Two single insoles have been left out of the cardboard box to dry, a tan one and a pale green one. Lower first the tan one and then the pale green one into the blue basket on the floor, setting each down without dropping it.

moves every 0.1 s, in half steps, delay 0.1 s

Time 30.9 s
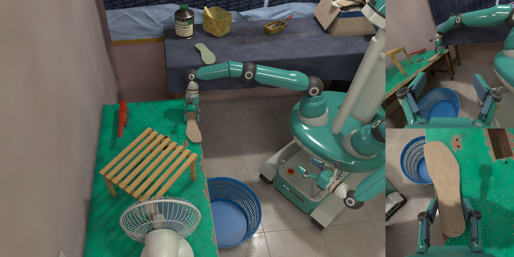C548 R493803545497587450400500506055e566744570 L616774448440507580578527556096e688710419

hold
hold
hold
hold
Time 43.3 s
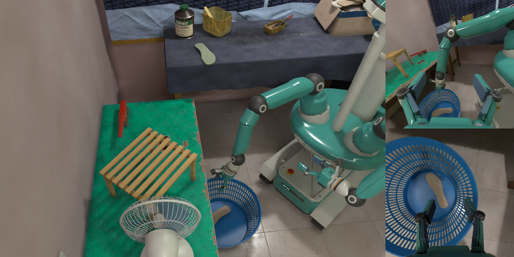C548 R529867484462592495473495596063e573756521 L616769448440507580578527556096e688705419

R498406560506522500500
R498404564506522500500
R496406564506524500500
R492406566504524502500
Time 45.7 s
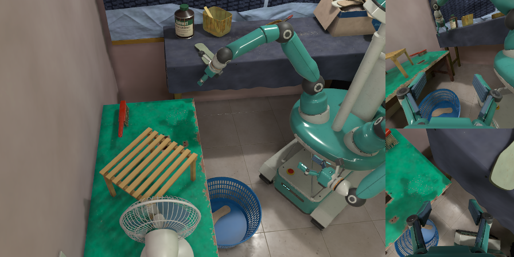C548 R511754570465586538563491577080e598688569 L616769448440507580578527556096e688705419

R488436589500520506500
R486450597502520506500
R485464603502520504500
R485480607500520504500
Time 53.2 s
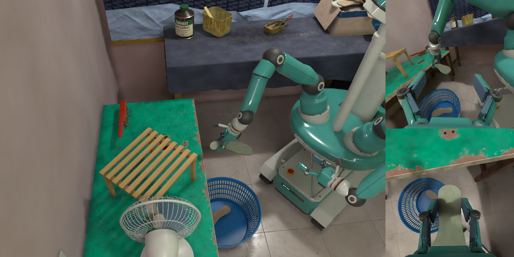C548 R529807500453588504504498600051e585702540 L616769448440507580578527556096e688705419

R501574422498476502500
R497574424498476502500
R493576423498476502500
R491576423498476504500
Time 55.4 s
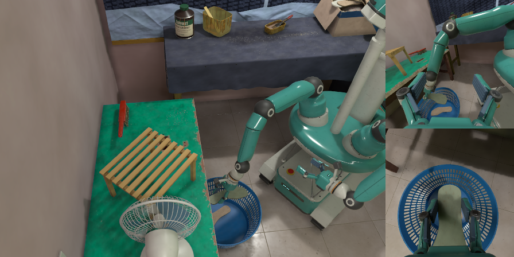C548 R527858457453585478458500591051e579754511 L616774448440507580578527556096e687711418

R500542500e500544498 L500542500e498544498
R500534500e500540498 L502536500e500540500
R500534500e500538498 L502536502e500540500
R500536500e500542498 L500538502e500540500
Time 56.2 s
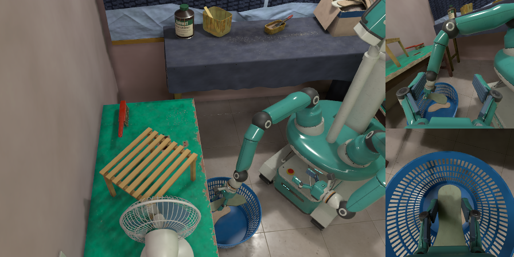C548 R527878457453586479458500591051e579773511 L616795448440507580578527556096e687730418

R500534500e500538500 L500534500e500538500
R500536500e500540498 L500538502e498540500
R500536502e500540498 L500538502e498540500
R502536502e500540500 L502536500e500540500
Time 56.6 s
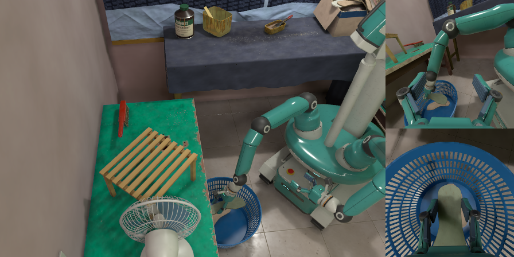C548 R527887457453586479458500591051e579782511 L616804448440507580578527556096e687738418

R500536500e500540498 L502536500e500540500
R500532500e500538498 L500534500e500538502
R500534500e500538498 L500534500e500540500
R500536500e500540498 L500536500e500540500
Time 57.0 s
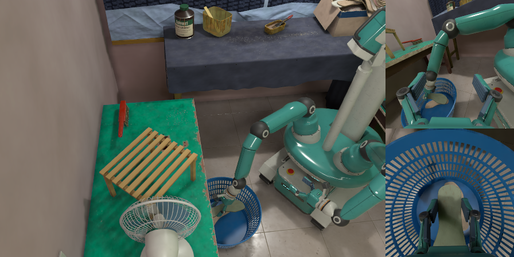C548 R527894457453586479458500591051e578790511 L616811448440507580578527556096e687747418

R500532500e500536500 L500532500e502536502
R500522500e500526500 L500522502e504530506
R502510500 L502510502e504518504
hold
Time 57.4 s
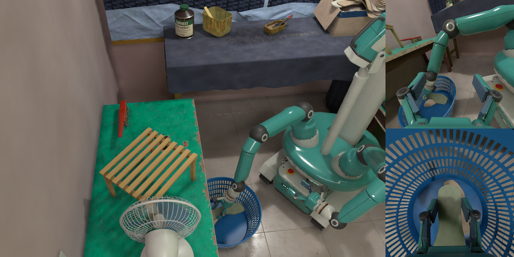C548 R527902457453585478458500591051e579798511 L616819448440507580578527556096e687754418

hold
hold
hold
hold
R497514490500498502500
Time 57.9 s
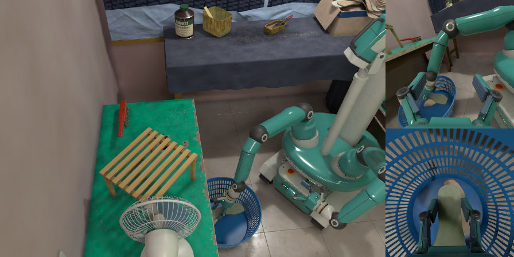C548 R527902457453585478458500591051e579798511 L616819448440507580578527556096e688755419

R495532478500492502500
R496556464500486504500
R497570456498484506500
R507580456496484506500
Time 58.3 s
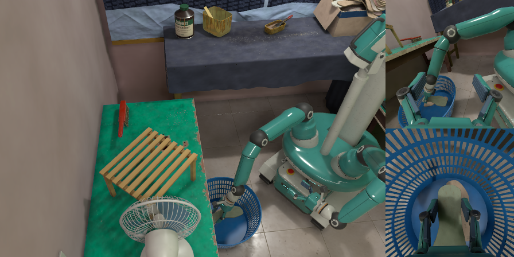C548 R526909452453585476453499588051e580808508 L616819448440507580578527556096e688755419

R515574461496484506500
R520560469498488504500 L500498500
R521546479498492502500
R519530489
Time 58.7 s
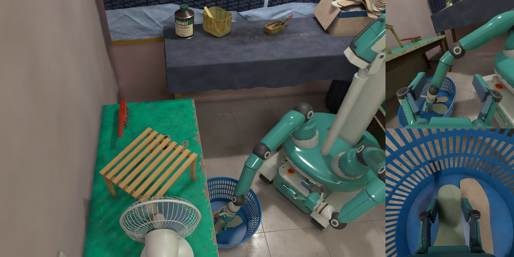C548 R529925444453583470444499583051e587828505 L616819448440507580578527556096e688755419

R514522495500496500500
R510514495
R508510497
R504502498498500500500
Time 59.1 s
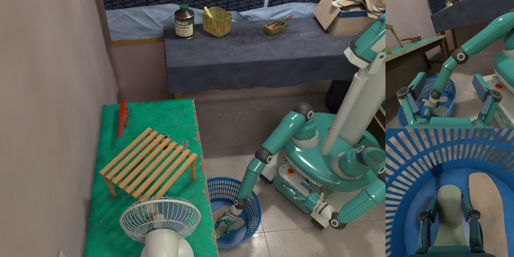C548 R532931443454583468442499581051e590835504 L616819448440507580578527556096e688755419

R502498500498500500512
hold
hold
hold
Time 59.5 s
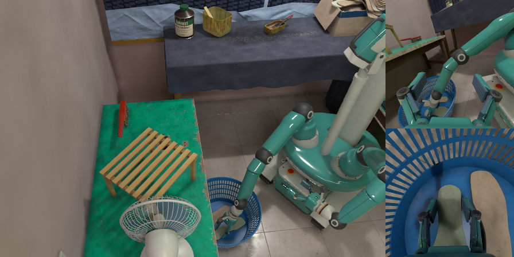C548 R533932442454583467442500581058e590835504 L616819448440507580578527556096e688755419

hold
hold
R500482498502500498500
R498464498
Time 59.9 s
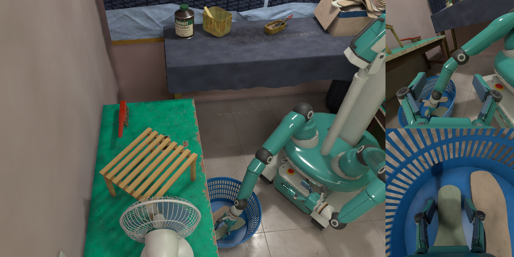C548 R533932442454583467442500581064e590835505 L616819448440507580578527556096e688755419

R496440496502500496500
R500424498
R500408500504500496500
R504402504504500494533
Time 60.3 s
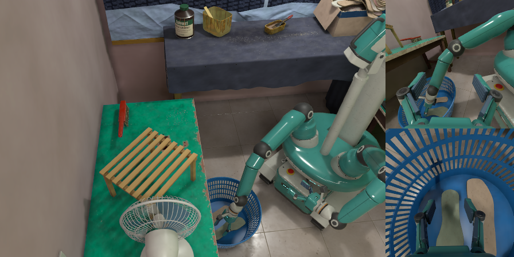C548 R532921441456584469442500581064e586822504 L616819448440507580578527556096e688755419

R508400505502498494500
R509400509502498496500
R511400511
R511402513502502498500
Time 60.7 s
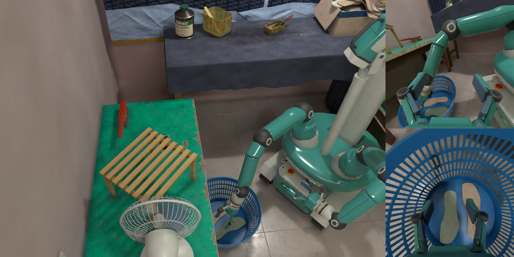C548 R534897443459586470441500581076e583800505 L616819448440507580578527556096e688755419

R511412511
R511426511500500498500
R509446509
R508464507
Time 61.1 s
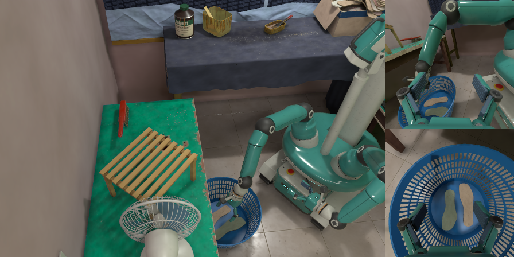C548 R536880445459586471441500581096e584782509 L616819448440507580578527556096e688755419

R504482504
hold
hold
R500496500
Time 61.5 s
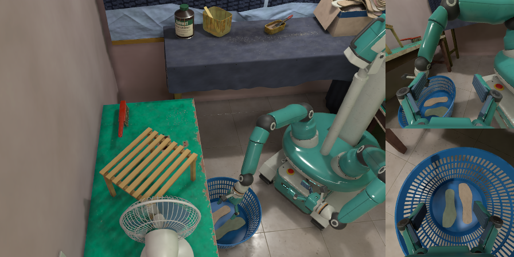C548 R537876446460587471441500581096e584778510 L616819448440507580578527556096e688755419

hold
hold
hold
hold
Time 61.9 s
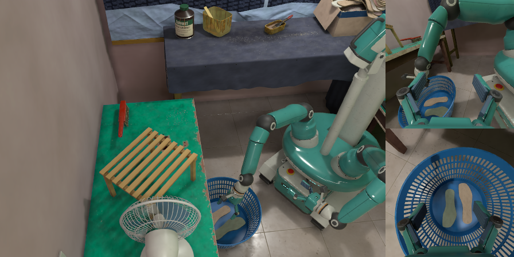C548 R537876446460587471441500581096e584778510 L616819448440507580578527556096e688755419

hold
hold
hold
hold
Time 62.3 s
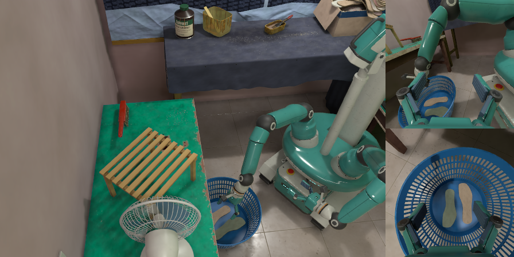C548 R537876446460587471441500581096e584778510 L616819448440507580578527556096e688755419

done
